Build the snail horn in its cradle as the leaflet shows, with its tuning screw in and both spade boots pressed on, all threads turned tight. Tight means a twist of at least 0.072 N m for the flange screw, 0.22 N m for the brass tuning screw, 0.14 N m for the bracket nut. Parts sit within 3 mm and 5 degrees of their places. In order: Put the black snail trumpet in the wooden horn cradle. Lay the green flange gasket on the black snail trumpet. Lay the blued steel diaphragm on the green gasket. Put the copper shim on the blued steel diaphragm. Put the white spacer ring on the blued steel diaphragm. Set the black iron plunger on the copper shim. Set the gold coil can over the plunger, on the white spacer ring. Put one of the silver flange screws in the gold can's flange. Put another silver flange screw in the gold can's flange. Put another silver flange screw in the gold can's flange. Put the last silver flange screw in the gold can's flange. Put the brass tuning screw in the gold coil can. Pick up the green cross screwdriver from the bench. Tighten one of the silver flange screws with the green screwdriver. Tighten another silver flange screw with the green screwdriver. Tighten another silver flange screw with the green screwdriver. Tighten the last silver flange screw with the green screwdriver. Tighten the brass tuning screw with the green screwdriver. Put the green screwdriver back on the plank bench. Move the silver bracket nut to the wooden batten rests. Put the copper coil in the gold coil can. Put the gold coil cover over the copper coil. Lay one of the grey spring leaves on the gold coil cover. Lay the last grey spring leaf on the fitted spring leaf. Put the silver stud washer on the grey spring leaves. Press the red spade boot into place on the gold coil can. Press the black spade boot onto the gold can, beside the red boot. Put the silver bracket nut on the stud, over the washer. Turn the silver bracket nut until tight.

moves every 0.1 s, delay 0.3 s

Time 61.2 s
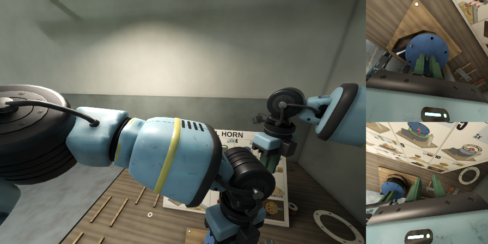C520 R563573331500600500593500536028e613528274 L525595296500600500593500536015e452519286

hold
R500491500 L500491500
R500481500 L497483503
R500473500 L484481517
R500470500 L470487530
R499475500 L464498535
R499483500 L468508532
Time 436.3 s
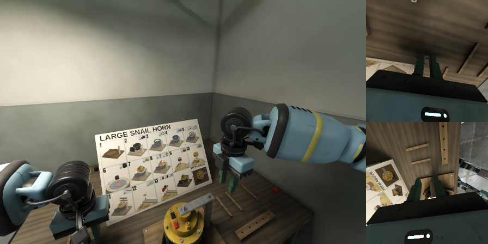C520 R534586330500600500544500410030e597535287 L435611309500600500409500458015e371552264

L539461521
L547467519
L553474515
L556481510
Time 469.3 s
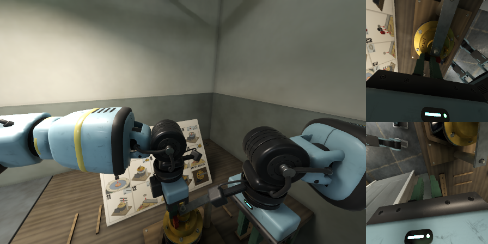C520 R534586295500600500461500592018e609536280 L491587312501600502543501410014e417526288

hold
L500498501
L499497501
hold
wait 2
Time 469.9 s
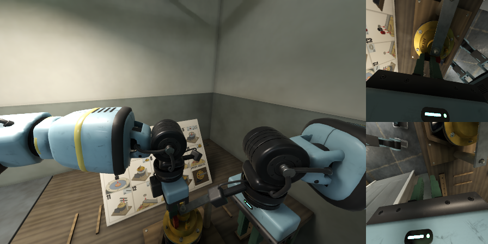C520 R534586295500600500461500592018e609536280 L491587312501600501543501410014e417526288

L500499500
L500500500
hold
L500500500500500500510
L500499500500500500504
hold
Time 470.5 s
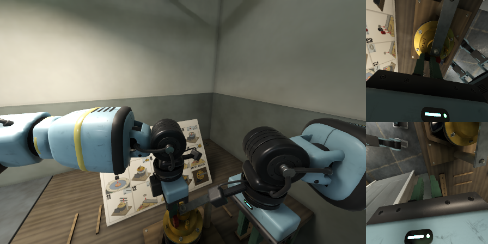C520 R534587295500600500461500592018e609536280 L491587312501600501543501410014e417526288

hold
hold
hold
hold
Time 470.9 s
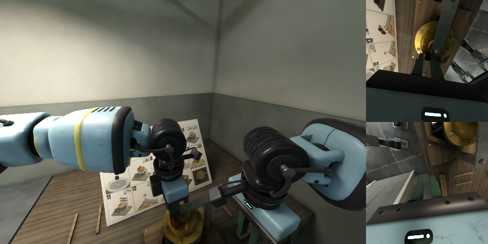C520 R534587295500600500461500592018e609536280 L491587312501600501543501410018e417526288

hold
hold
hold
L500502499
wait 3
R493502500500492500500
R486505500500483500500 L500499500
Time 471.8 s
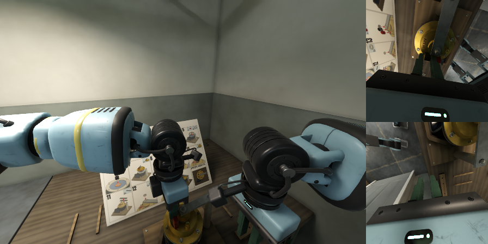C520 R534587295500600500461500592018e609536280 L491587312501600501543501410018e417526288

R478509500500475500500 L500493500
R474512500500470500500 L497486500
R474514500500469500500 L482486500
R479515500500472500500e482507511 L469493501499500500500
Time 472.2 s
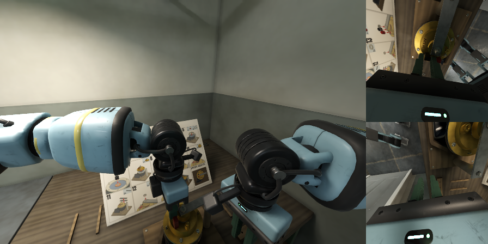C520 R530588295500600500446500584018e607537282 L491587312501600501543501410018e417526288

R486514500500479500500 L470502501
R493512500500485500500 L481509500499500501500
R499507500 L492507500
R501502500501498500500
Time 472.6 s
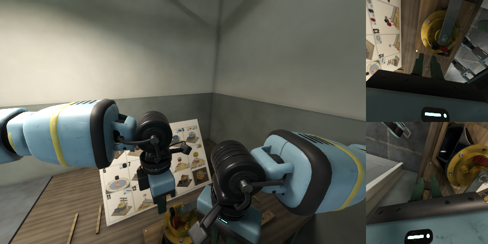C520 R520594295500600499416501554018e597541288 L482583312501600501543500410018e411525286

L500500500
R499500500500500500500
B499500500
R500500500 B493496500
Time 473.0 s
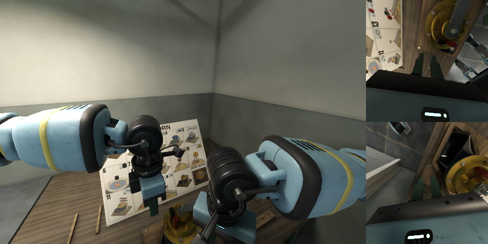C520 R519597295500600500411500545018e596543289 L479585312500600500543500410018e406526285

B483490500
B478487501
B483491501
L500500500
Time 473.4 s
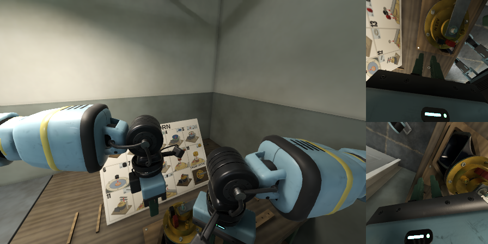C520 R519597295501600499411501545018e596542289 L479585312500600500543500410018e407526285

hold
hold
hold
hold
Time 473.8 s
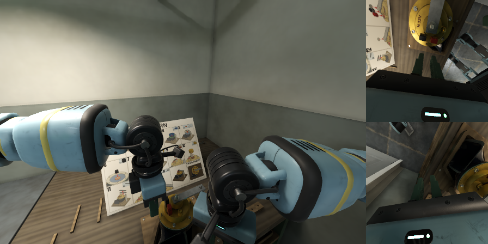C520 R519597295500600500411500545018e596543289 L479585312500600500543500410018e407526285

hold
hold
R502487504 L490505496500499500510
R506473509 L480509489500497500500
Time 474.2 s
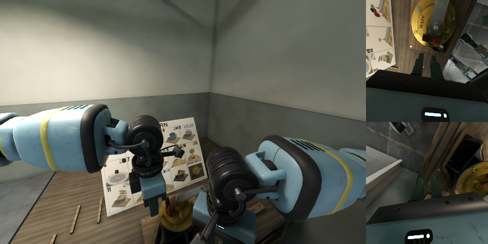C520 R519597295500600500411500545018e595543289 L479585312500600500543500410018e407526285

R512468522 L469513484500495500500
R520471536 L463518481500495500500
R526478547 L461522481500495500500
R528487551e507497496 L463525481499495500500e465513480
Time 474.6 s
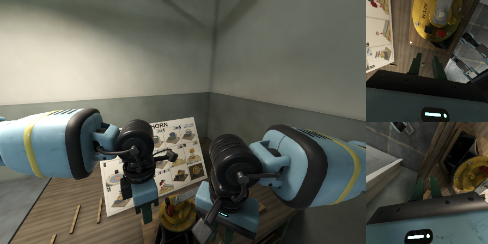C520 R521589298500600500411500545018e596540288 L473587309500600500545500411028e402527284

R530495552e504500498 L469528484499495500500e473512483
R530501553e500504501 L476530488500495500500
R529509553e497507503 L486525493500496500500
R528516551 L494519497
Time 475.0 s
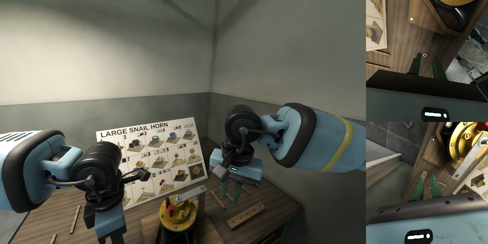C520 R532581318500600499411500545018e600538286 L457598301500600500552500415028e387532276

R524524543501500500500 L499510499500499500500
R518530533
R511528520 L500500500
R504523509
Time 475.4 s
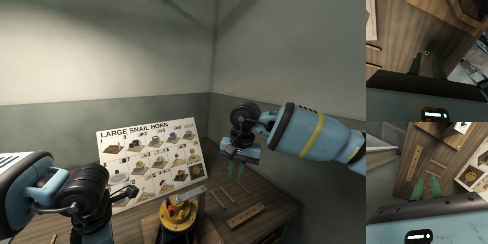C520 R544585340500600499411500545018e599541287 L452608298500600500556500417028e381537272

R500513502
hold
hold
hold
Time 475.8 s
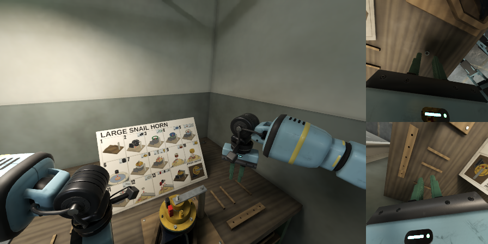C520 R548596347500600499411500545018e597546289 L452608298500600500556500417028e381538272

hold
hold
L500500501
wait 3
L499507499
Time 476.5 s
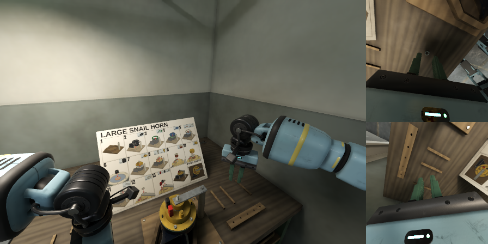C520 R548596347500600500411500545018e598547289 L452608298500600500556500417028e381538272

L499515498
L499519498500501500500
L500517499
L500513499
L500507500
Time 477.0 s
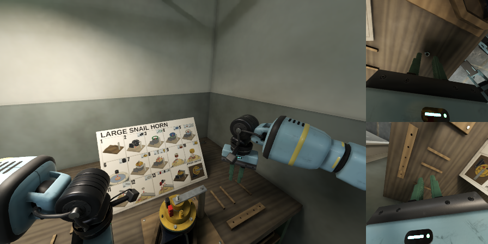C520 R548596347500600500411500545018e598547289 L451611298500600500556500417028e381540273

L500503500
hold
hold
L500500500500500500472
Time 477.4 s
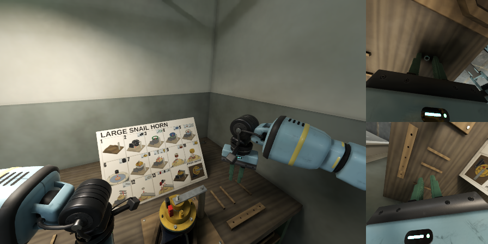C520 R548596347500600500411500545018e598547289 L451617298500600500556500417028e381543273

hold
hold
hold
hold
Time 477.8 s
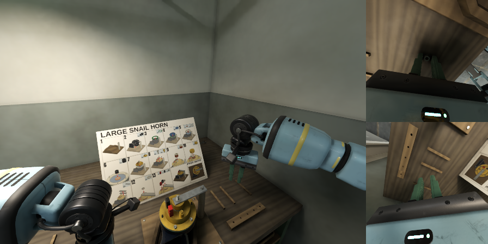C520 R548596347500600500411500545018e598547289 L451617298500600500556500417016e381543273

hold
L500489501500495500500
L501476501500488500500
R500500500 L503463502500473500500e502479496
L507454504500460501500e507472498
L515451508499453501500e514471503
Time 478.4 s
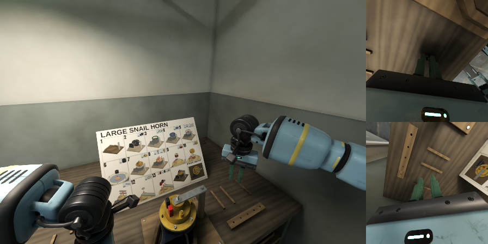C520 R548597347500600500411500545018e598547289 L451614298500600500560500420012e381542273

L523453511500451500500e522470507
L531459515500450500500e531470511
L538466519500449500500e539472514
L543474521500450500500e545476516
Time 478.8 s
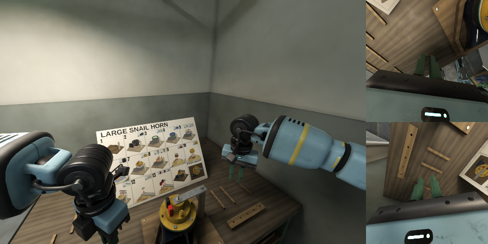C520 R548596347500600500411500545018e598547289 L456594300500600500595500468012e384531273

L546480522500450500500e549479515
L547486523500450500500
L547491523500451500500
L542495520501456500500
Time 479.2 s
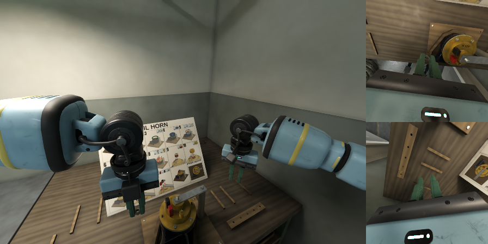C520 R548596347500600500411500545018e597547289 L473580308500600500591500541012e400519278

L533500516501465500500
L518504509501480500500
L505507503500493500500
L499506500
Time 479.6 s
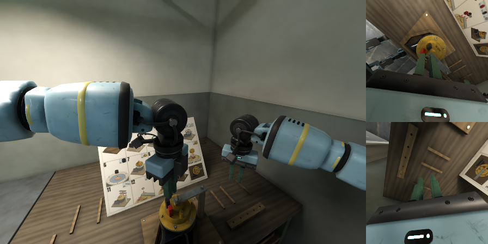C520 R548596347500600500411500545018e597547289 L492576317500600500544500590012e421514283

L499503500
hold
hold
hold
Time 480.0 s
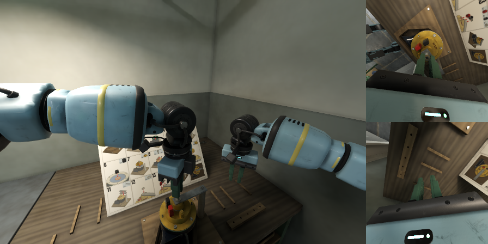C520 R548596347500600500411500545018e598547289 L495578319500600500534500594012e427514285

L500501500
L501502500
L501503499
L500504499
L500504500
L500503500
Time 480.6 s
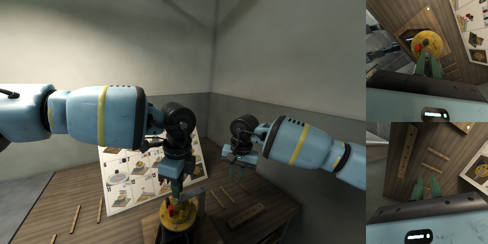C520 R548596347500600500411500545018e598547289 L495579319500600500534500594012e427515285

L500503500
L500504500
L500505500
L500505500
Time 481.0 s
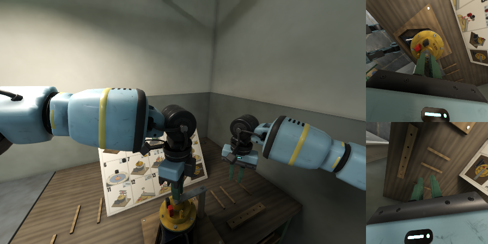C520 R548596347500600500411500545018e598547289 L495580319500600500534500594012e427515285

L500504500
L500500500
hold
hold
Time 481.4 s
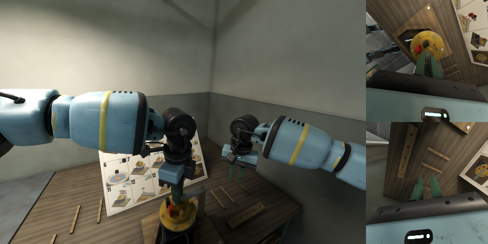C520 R548596347500600500411500545018e598547289 L495582319500600500534500594012e427516286

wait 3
L500500500500524500500
L500500500500547500500
L500500500500555500500
L500500500500555500500
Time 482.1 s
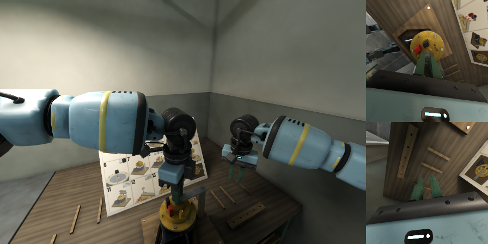C520 R548596347500600500411500545018e598547289 L495582319500600500538500593012e427516286

L500500500500556499500
L500500500500556499500e497510504
L500500500500556499500
L500500500500556499500
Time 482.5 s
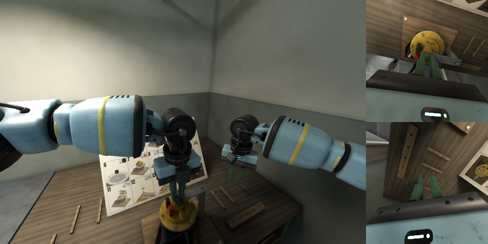C520 R548596347500600500411500545018e598547289 L495582319500600500594500535012e425521288

L500500500500556499500
L500500500500556499500
L500500500500556499500e500508503
L500500500500556500500
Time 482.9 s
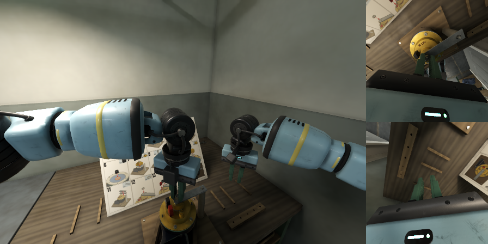C520 R548596347500600500411500545018e598547289 L495582319500600500589500454012e423526290

L500500500499556500500
L500500501499556500500
L500500500500556500500
L501500500500556500500e501507502
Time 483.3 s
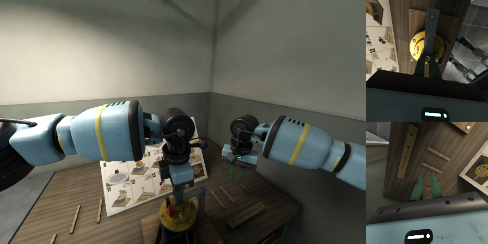C520 R548596347500600500411500545018e598547289 L495582319500600500525500403012e423530291

L500500500499556500500
L500500500499556500500
L500500500500556500500
L500500500500557500500e500505501
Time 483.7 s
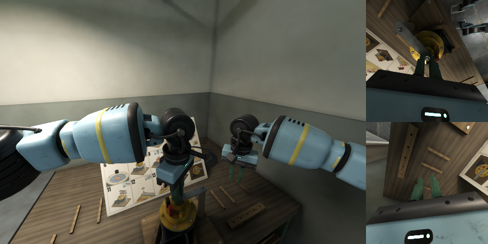C520 R548596347500600500411500545018e598547289 L495582319500600500445500417012e423534292

L501500500499556500500
L501500500499556500500
L500500500500556500500
L500500500500553500500
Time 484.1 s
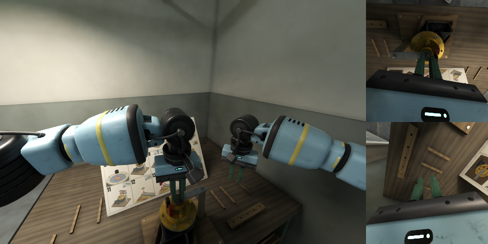C520 R548596347500600500411500545018e598547289 L495582319500600500401500486012e423537293

L500500500500533500500
L500500500500512500510
L500500500500502500508
hold
